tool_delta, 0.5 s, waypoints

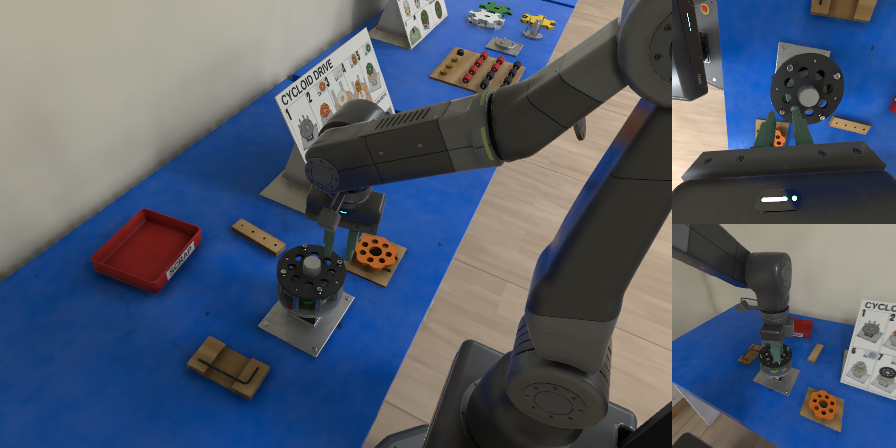R 57 574 537, 0 100 1, -97 0 24, 23. Base. Camera 736, 6 69 72, 100 -9 0

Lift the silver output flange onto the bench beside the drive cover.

R510517499501501630521 B500500500
